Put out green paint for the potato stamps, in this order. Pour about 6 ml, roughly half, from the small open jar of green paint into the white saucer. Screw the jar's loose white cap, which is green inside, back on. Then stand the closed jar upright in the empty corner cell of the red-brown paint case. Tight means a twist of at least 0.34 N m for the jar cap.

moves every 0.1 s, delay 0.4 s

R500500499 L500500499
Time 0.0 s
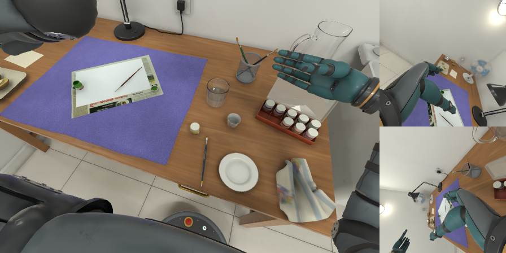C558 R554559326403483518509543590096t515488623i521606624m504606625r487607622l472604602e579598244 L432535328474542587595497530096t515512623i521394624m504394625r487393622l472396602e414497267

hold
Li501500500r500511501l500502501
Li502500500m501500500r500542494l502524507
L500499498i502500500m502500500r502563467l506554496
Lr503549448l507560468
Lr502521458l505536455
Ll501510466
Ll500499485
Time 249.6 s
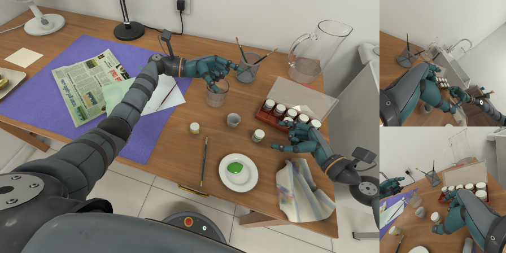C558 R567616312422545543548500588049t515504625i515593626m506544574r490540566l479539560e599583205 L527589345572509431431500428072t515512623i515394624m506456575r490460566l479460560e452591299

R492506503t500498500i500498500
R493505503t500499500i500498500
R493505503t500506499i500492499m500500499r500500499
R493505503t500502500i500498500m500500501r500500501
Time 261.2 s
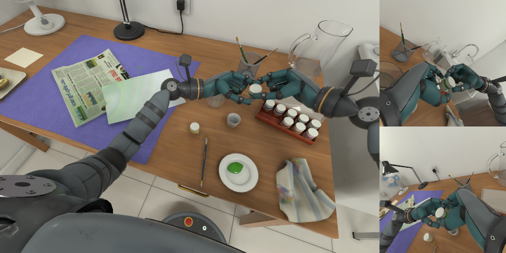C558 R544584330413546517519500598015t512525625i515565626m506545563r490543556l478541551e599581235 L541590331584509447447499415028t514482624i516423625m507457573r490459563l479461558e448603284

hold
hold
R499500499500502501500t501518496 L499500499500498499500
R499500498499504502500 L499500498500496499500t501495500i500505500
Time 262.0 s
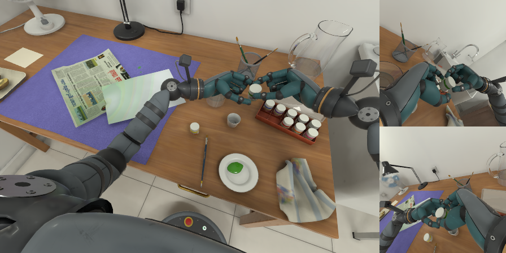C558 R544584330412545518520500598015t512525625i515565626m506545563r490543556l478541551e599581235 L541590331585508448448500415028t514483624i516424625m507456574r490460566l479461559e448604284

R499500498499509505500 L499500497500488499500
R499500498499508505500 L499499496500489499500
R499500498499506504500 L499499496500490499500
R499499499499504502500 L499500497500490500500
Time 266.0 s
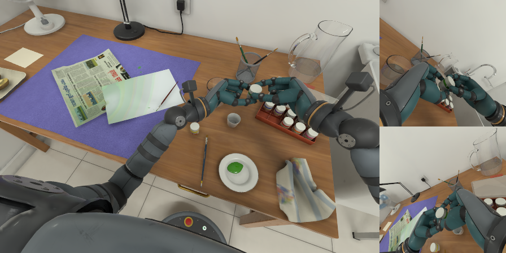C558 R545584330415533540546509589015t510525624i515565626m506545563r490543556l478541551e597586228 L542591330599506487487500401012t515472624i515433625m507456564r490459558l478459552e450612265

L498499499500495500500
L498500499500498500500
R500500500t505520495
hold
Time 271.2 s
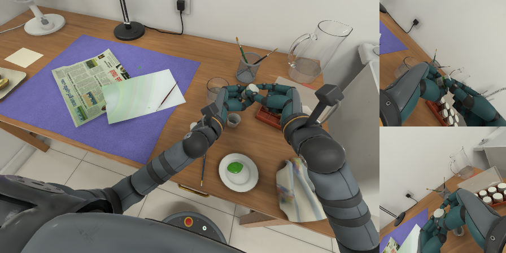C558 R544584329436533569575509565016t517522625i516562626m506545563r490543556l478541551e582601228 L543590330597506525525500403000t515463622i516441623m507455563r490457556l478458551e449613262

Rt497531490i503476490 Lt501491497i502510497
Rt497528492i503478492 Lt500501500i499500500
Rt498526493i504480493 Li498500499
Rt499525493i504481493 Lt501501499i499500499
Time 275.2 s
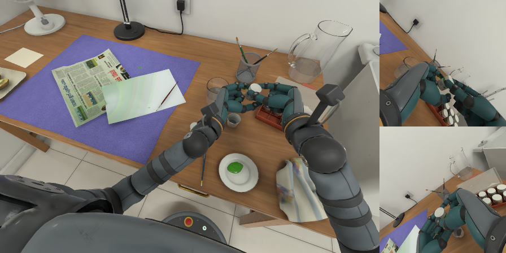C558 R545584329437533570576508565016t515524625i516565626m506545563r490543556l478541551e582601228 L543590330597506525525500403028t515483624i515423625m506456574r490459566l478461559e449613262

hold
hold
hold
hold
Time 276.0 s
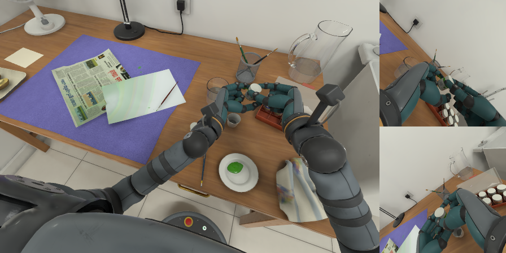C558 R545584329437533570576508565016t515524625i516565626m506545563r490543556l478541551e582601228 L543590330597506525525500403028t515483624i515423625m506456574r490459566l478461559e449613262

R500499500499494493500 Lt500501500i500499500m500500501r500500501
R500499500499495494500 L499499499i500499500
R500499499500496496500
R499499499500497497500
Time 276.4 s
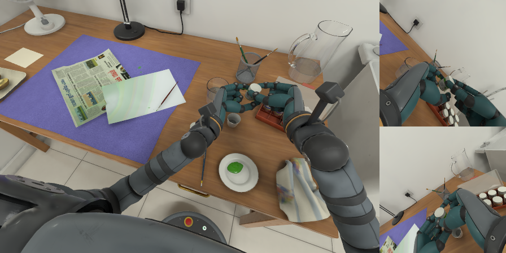C558 R545584329436536568574506567016t515524625i516565626m506545563r490543556l478541551e584600228 L541590330597506525525500403023t515480624i515426625m506456574r490460566l478461559e448613262

hold
hold
hold
hold
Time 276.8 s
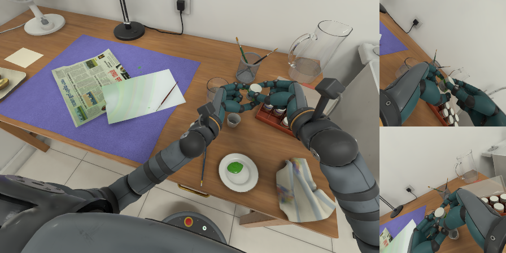C558 R545585329434543562569500573016t515524625i516565626m506545563r490543556l478541551e588596229 L541590330597506524524500403024t515480624i515425625m506457575r490460566l478460559e447612262

hold
hold
hold
hold
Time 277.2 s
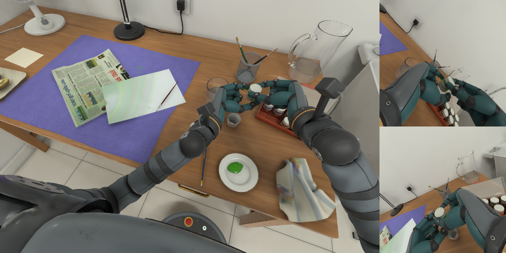C558 R545584329434544561568499573016t515524625i516565626m506545563r490543556l478541551e589595230 L541590330597506524524500403025t515481624i515425625m506457575r490460566l478460559e447612262

L500499500
L501500501t500498500i500502500
L501500500t500495500i500505500
hold
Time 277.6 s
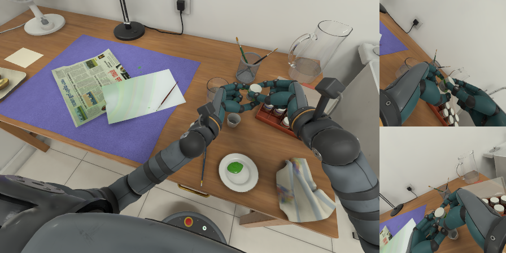C558 R545584329434544561568500573016t515524625i516565626m506545563r490543556l478541551e589595230 L541590330597506524524500403025t515481624i515425625m506457575r490460566l478460559e447612262

Rt504520495 L499499499t500496500i500505500
Lt500497500i500505500
Lt500497500i500505500
Lt500497500i500505500
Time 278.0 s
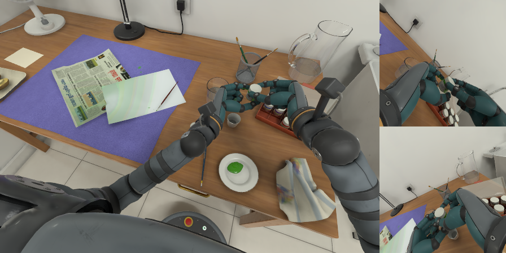C558 R545584329434544561568500573016t515524625i516565626m506545563r490543556l478541551e589595230 L542590330597506524524500403022t515479624i515427625m506457575r490460566l478460559e448612263

Li500503499r500500499
Rt501520495 Lt500491498i501509497m500500497r500500497l501500499
Lt501485496i502515495l501500497
Lt501484495i502516495m500500497r500500497
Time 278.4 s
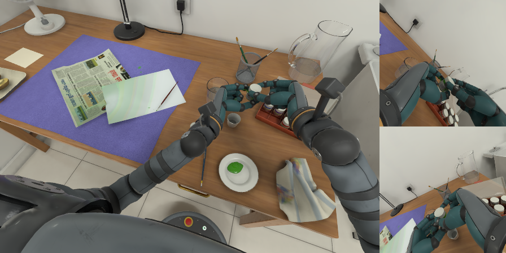C558 R545584329434544561568500573016t517524625i516565626m506545563r490543556l478541551e589595230 L542590330597506524524500403015t515475624i515433626m506457575r490460566l478460559e448613263

Lt501484495i502516495m500500497r500500497l500500498
Lm500500497r500500497l500500498
Lm500500497r500500497l500499498
Lt501485496m500500497r500500497l501499498
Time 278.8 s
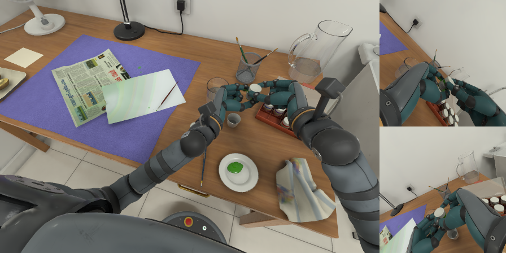C558 R545584329434544561568500574016t517524625i516565626m506545563r490543556l478541551e589595230 L542590330597506524524500403013t515473624i515434625m506456572r490460564l479460558e448612263

Rt500524494i502478493 Lt501481494i503520493m500500497r500499497l500499498
Rt502535487i505468486m500500501r500500501l500500501 Lt503470488i505530487m500500497l500499498
Rt503541483i508463481 Lt504467486i506533485m500500497l500499498
Ri508462481r500500499 Li506534484m500499498r500499499
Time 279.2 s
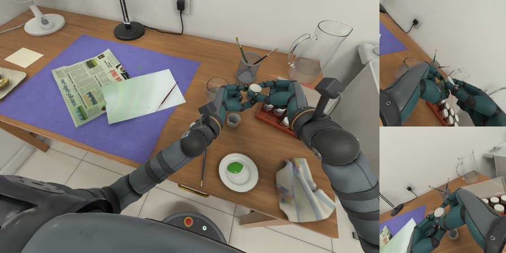C558 R545585329434544561568500573016t517524625i516565626m506545563r490543556l478541551e589595230 L542590330597506524524500403012t515472624i515434625m506456569r490460561l479460555e448613263

Rm500500499r500500499l500500499 Lt504468487i504534484m500499498r500499499
Rt502541483 Lt504467486l500500499
Lr499499499
hold
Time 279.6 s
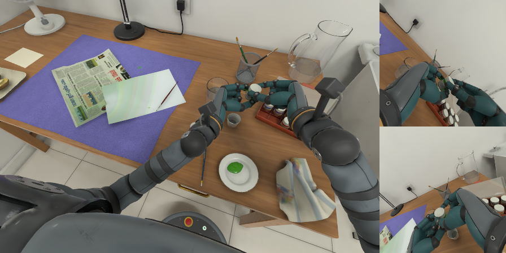C558 R545584329434544561568500573015t517525625i515564626m507545563r490543557l478541552e589595230 L542590330597506524524500403010t515471623i517434625m507456565r490459558l478459552e448613263

hold
hold
hold
hold
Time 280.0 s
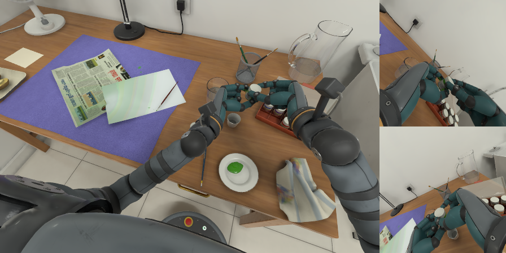C558 R545584329434544561568500573015t517525625i515564626m507545563r490543556l478541551e589595230 L542590330597506524524500403011t515471623i516435625m507455563r490458557l478458551e448613263

hold
R499500499500503500500
R499500498500506500500
R498500498500508500500
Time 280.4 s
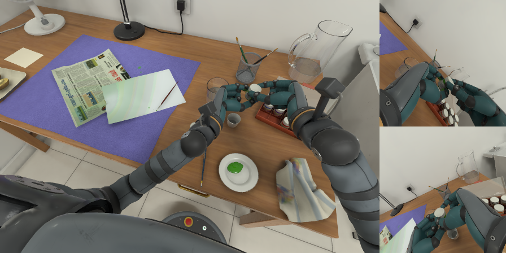C558 R545584329434544561568500573015t517525625i515564626m507545563r490543556l478541551e589595230 L542590330597506524524500403011t514471623i516435625m507455563r490458556l478458551e448613263

R498499499500508500500
R499499499499508499500
R499500498499507499500
R500499499500505500500
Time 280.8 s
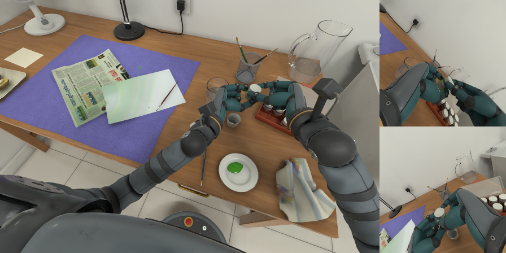C558 R545585329437544564571500570015t516525625i515564626m507545562r490543556l478541551e587597230 L542590330597506524524500403011t514471623i516435625m507455563r490458556l478458551e448612263

hold
hold
L498500499500500500500
Lt507468487i506535484r500499499
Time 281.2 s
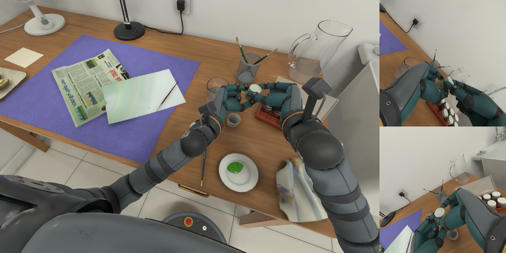C558 R544584329444544570579500562015t514525625i515564626m507545562r490543556l478541551e582600232 L542590330597506524524500403010t513470623i516435625m507455563r490458556l478458551e448612263

hold
L498499499500499500500
R500500499500503499500 L498499499500496500500e505502496
R500500499500505499500 L499500498500493500500e510503491
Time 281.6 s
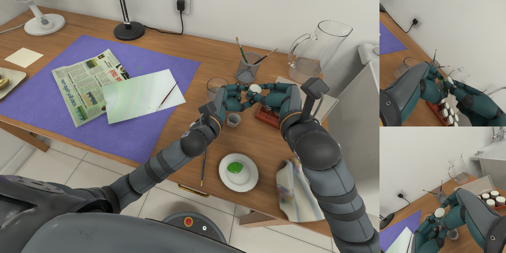C558 R544584329445544571580501561015t514525625i515564626m507545562r490543556l478541551e581601232 L542590330597506524524500403010t513470623i516434625m507455563r490458556l478458551e448612263

R500500499500506499500 L498500498500492499500t504466485i507536483
R500500498500507499500 L498500498501492500500e511502489
R500500499500507500500 L498500498501492500500
R500499499500507500500 L498499498500492500500e511502492
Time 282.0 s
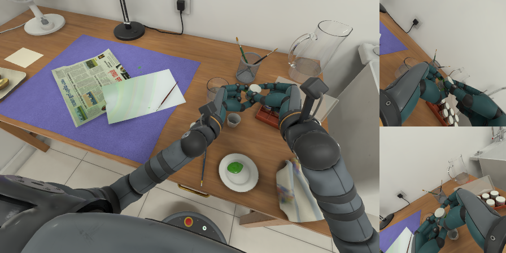C558 R544584329446544572580501560015t514525625i515564626m507545562r490543556l478541551e580601233 L542590330597506525526500403010t515470623i515435625m507455563r490457556l478458551e449613262

L498500498500494500500
hold
hold
L497499499
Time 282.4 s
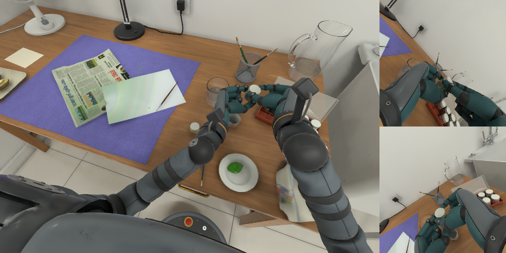C558 R544585329452544576585501553015t513525625i515564626m507545562r490543556l478541551e576604235 L542590330593505536536501407010t513470623i515435626m507455563r490457556l478458551e454614258

hold
hold
hold
Rt510540483
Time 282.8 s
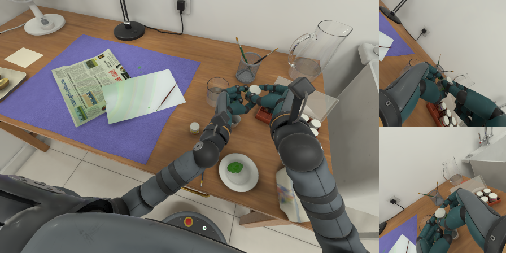C558 R544584329455545577587502550014t510525625i515564626m507545562r490543556l478541551e575604235 L542590330592505540540501408009t512469623i516434626m507455563r490457556l478458551e455614256

hold
hold
hold
hold
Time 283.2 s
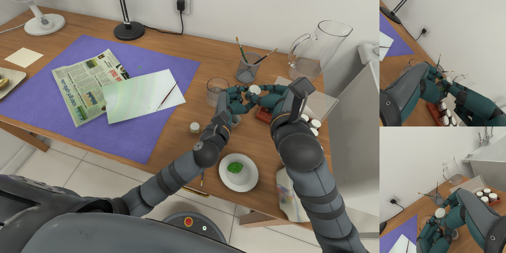C558 R544584329455545577587502550014t510525625i515564626m507545562r490543556l478541551e575604235 L542590330592505540540501408009t512469623i516434626m507455563r490457556l478458551e456614256

hold
hold
hold
R500500500500507499500t509540484i507463482
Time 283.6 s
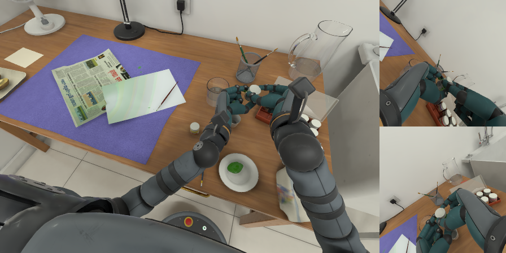C558 R544584329455545577587501550015t512525625i515564626m507545562r490543556l478541551e575604235 L542590330592505540540501408009t512469623i516434626m507455563r490457556l478458551e455614256

R499500499500513499500e483505512
R499499499499515499500
R499499499499514499500t510539485i506464483
R500499500500510499500
